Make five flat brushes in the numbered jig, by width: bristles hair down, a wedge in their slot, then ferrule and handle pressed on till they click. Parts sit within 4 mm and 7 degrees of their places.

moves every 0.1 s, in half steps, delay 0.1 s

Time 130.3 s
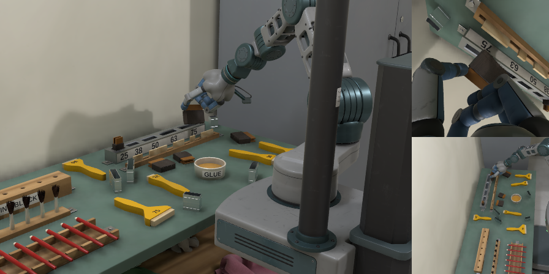C519 R495623692438564547431486429066t500458656i485500628m500543658r523500597e561537613

R483518534545494517500
R493520524528498511500
R494514511513500507500
hold
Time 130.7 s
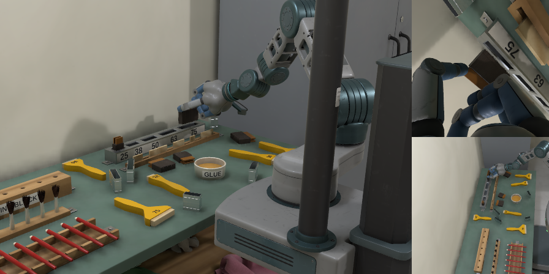C519 R492626699431542559435500424066t500458656i485500628m500543658r523500597e562546620

R499500499501500501500
hold
hold
hold
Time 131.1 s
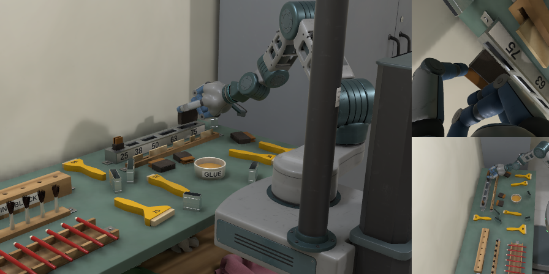C519 R492626699430540559435500424066t500458656i485500628m500543658r523500597e561547620

R501504501500498500500
R504508501500496500500
R504512501
R500510500
R497510500
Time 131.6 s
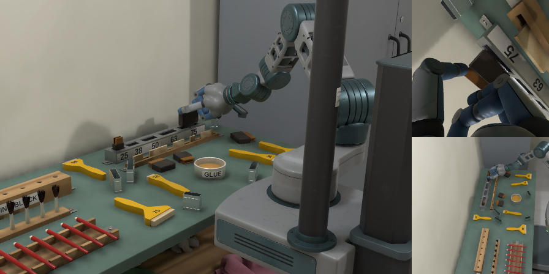C519 R492628699429540558436500423066t500458656i485500628m500543658r523500597e562549622

R499510499
R500510500
R500510500
R500510500
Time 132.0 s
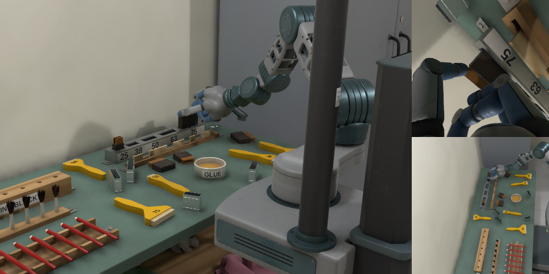C519 R492630699429540558436500423066t500458656i485500628m500543658r523500597e562550623

R500510500
R500510500
R500510500
R500510500
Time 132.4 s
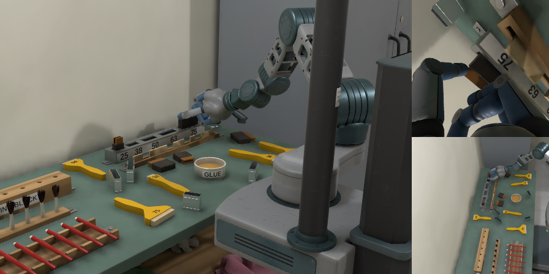C519 R492632699429540558436500423066t500458656i485500628m500543658r523500597e562552624

R500510500
R500510500
R500508500
R500506500
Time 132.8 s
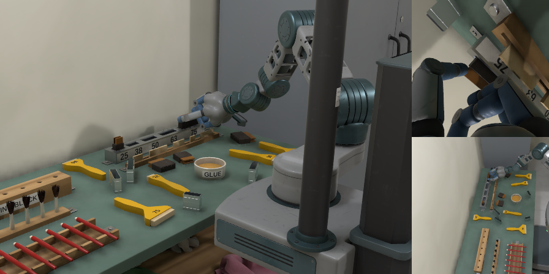C519 R492635699429540558436500423066t500458656i485500628m500543658r523500597e561554625

hold
hold
Rt500497500m500505500
Rt500495500m500509500
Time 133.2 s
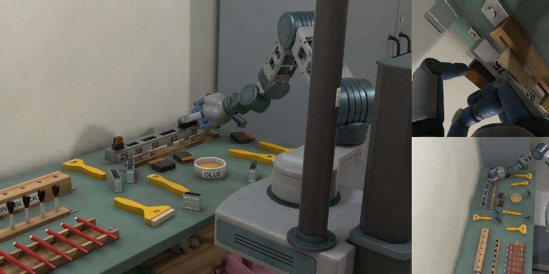C519 R492635699429540558436500423066t500458656i485500628m500543658r523500597e561554625

Rt500494500m500512500
Rm500508500
Rt500500501m500500499
Rt500501501m500496500
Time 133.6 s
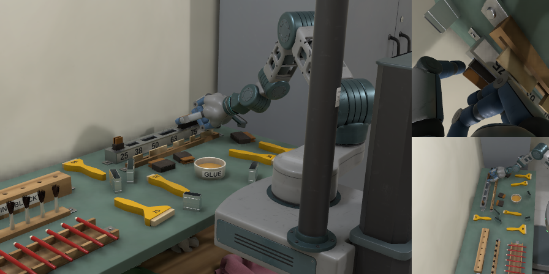C519 R492635699429540558436500423083t500452656i485500628m500554658r523500597e561554625

Rm500496500
hold
hold
R506482492497502500500
R507466482492504497500
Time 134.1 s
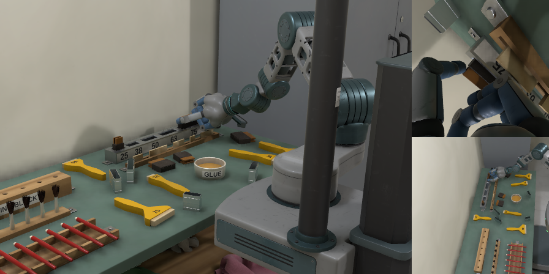C519 R492635699429540558436500423078t500453657i485500628m500550658r523500597e561554625

R496462462475514494500
R478472443456528493500
R464480429443542491500
R459486425441552488500
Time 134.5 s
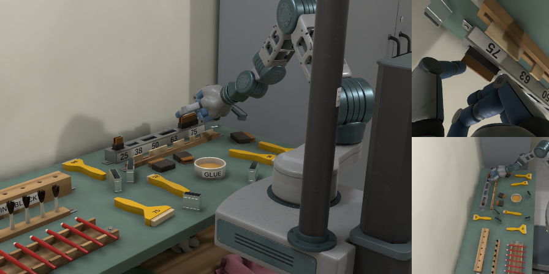C519 R491629692437552557428489431077t500453657i485500628m500550658r523500597e558541616

R457490425444562486500
R454494425448568484500
R452498423453574481500e413492463
R451504425462576479500
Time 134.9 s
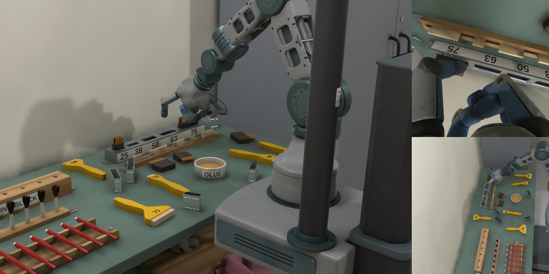C519 R483627675465579551407475475077t500453657i485500628m500550658r523500597e542529602

R449510423469578477500
R448516425476580476500
R451522430483574474500
R458528440492564475500
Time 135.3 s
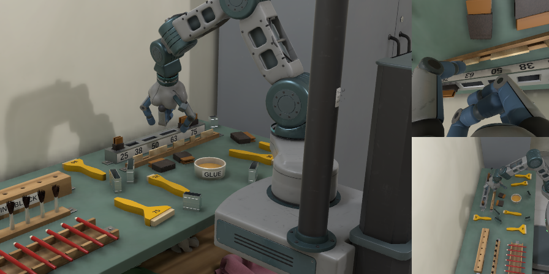C519 R474630659503592539407489534077t500453657i485500628m500550658r523500597e520532598

R469532457497546480500
R482532473500528489500
R494520489
hold
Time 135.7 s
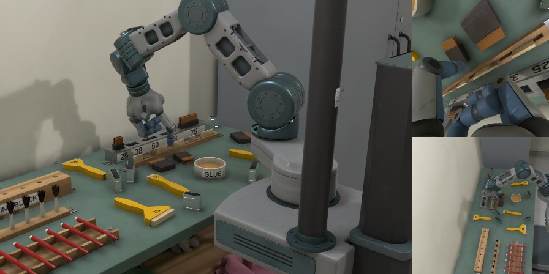C519 R468636649528591529424502565077t500453657i485500628m500550658r523500597e499541596

R500500500500500500500
hold
R500500500t500511501m500489500
Rt500512504m500493503
Rt500513503m500493503
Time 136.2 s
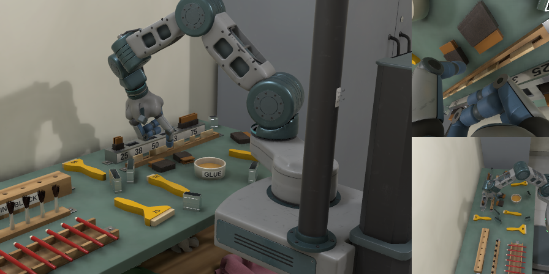C519 R468637649529591529425503566073t500455657i485500628m500548658r523500597e498541596

Rt500516500m500493502
Rt500518497m500489500
Rt500513497m500488499
Rm500487499
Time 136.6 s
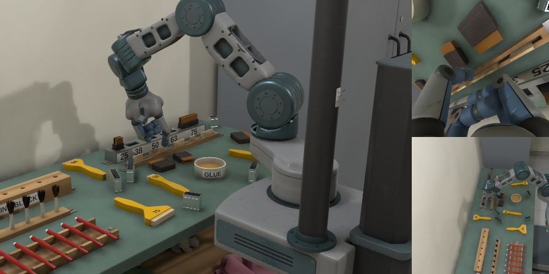C519 R468637649529591529425503566043t500476659i485500628m500537661r523500597e498541596

Rm500487498
Rm500488498
Rm500492498
hold
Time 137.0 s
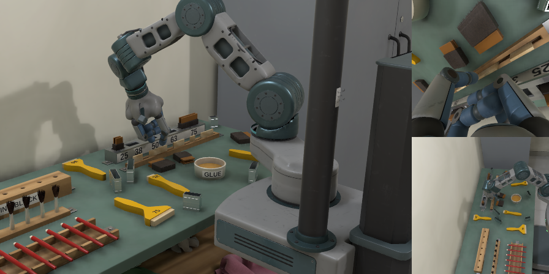C519 R468637649529591529425503566021t500482657i485500628m500522659r523500597e498541596

hold
R501512499
R501526499
R501530499
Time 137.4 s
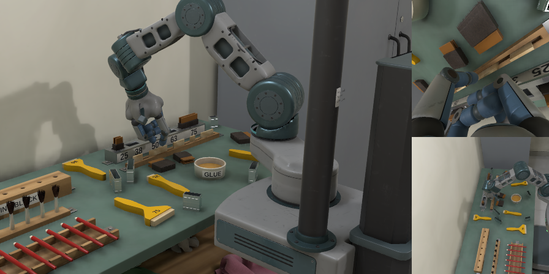C519 R468637649529591529425503566017t500482657i485500628m500518658r523500597e497542597

R500524500
R500514500
hold
hold
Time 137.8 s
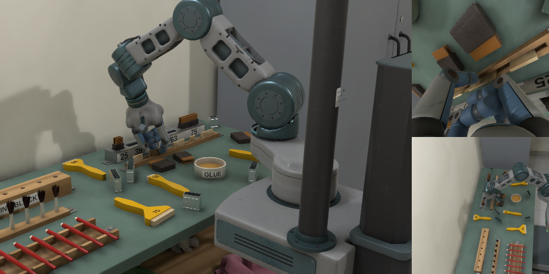C519 R468643649529591529425503566017t500482657i485500628m500518658r523500597e496544597

hold
Rt500509500m500491499
hold
Rm500491499
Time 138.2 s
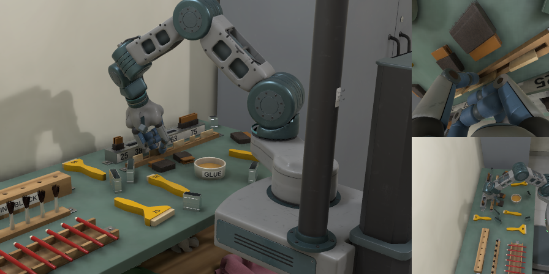C519 R468643649529591529425503566009t500486658i485500628m500514657r523500597e496544597

Rt500502500m500495499
Rt500501500m500494498
Rt500503499m500492496
Rm500490495
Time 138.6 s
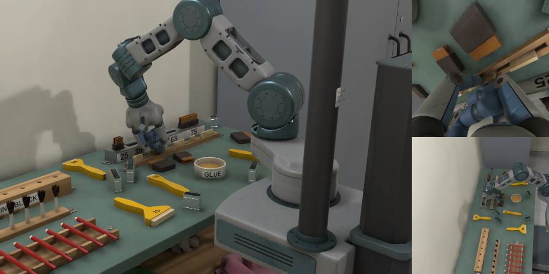C519 R468643649529591529425503566002t500489658i485500628m500510657r523500597e496544597

Rt500505498m500489495
Rt500506497m500489494
Rt500508496m500488493
hold
hold
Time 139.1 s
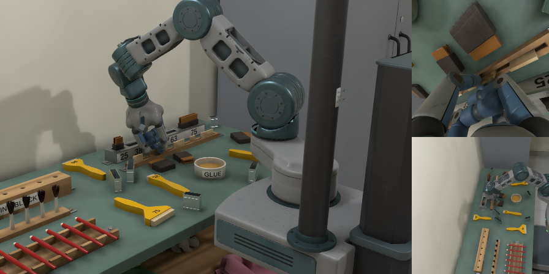C519 R468643649529591529425503566000t500489658i485500628m500508657r523500597e496544597

R500480500
R501456504
R510438524
R520432548
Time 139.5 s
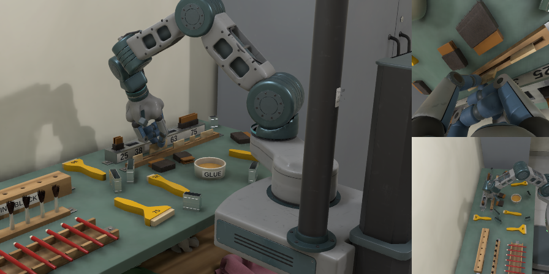C519 R468636650528591529425503566000t500489658i485500628m500508657r523500597e497542597

R529438575
R536448591501500501500
R542462602
R543472606
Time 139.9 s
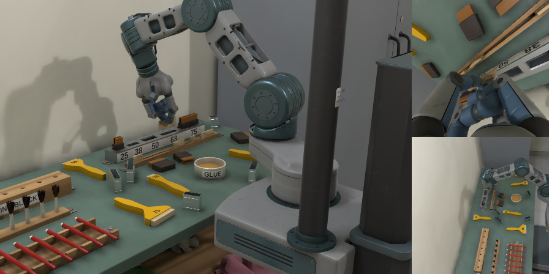C519 R475624666527592529425502566000t500489658i485500628m500508657r523500597e501540601

R543484606503500500500
R542490605
R542500599504500501500
R535510586
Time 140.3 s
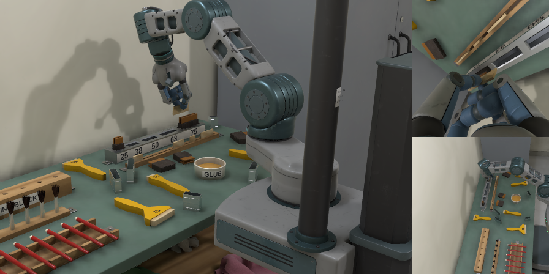C519 R484620689527592529425501566000t500489658i485500628m500508657r523500597e501546613

R524520561
R510522535
R503514514
R501506504
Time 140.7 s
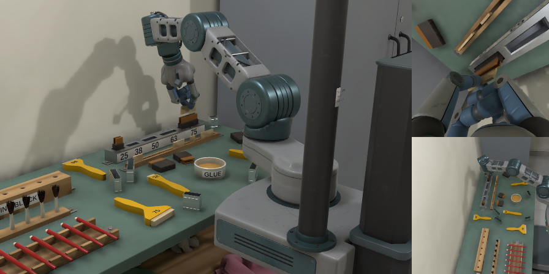C519 R489624700527591530425501566000t500489658i485500628m500508657r523500597e500555621

hold
hold
R499498501
R500498506499502496500e472544508
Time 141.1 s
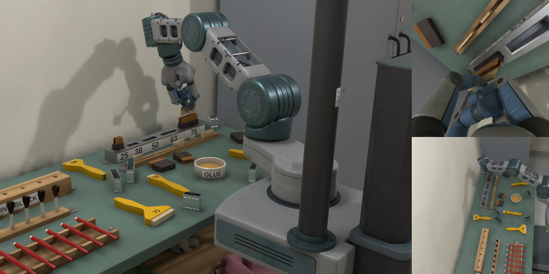C519 R489625700527591531425500566000t500489658i485500628m500508657r523500597e501555621

R497504500496502496500e452576514
R493510493e462560510
Re486524503
hold
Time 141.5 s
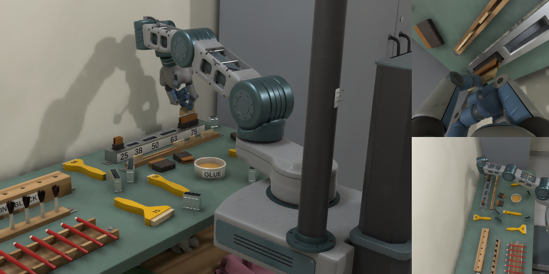C519 R488625700529591529425503566000t500489658i485500628m500508657r523500597e494566623

hold
hold
R500500500500502500500
hold
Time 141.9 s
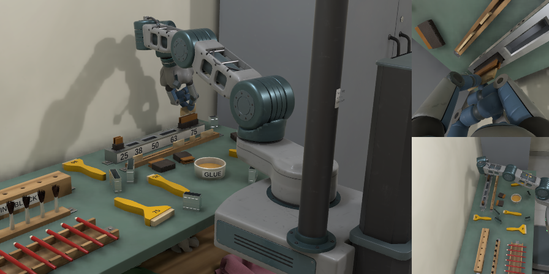C519 R489625700529591529425503567000t500489658i485500628m500508657r523500597e494566623

R500500500500500500500
R500498500
R500494500
R499492499e496480490
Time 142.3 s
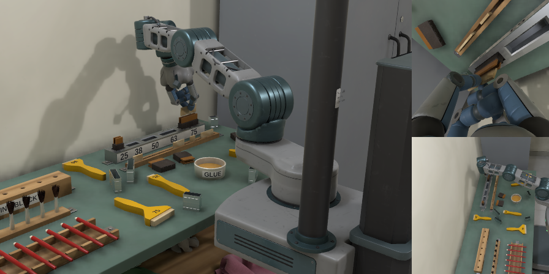C519 R489625700529591528426503567000t500489658i485500628m500508657r523500597e494566623

Re496482490
R500496500
R501498501
hold
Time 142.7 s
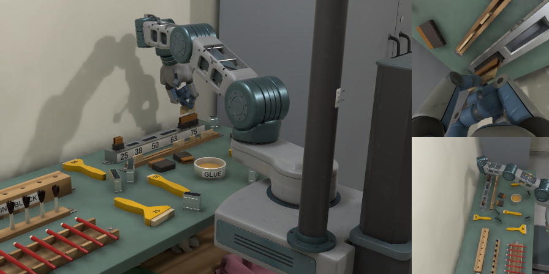C519 R489624700529591529426503567000t500489658i485500628m500508657r523500597e493563621

hold
R499502501500496497500
R499506501500494494500e492512497
R497506503501494493500
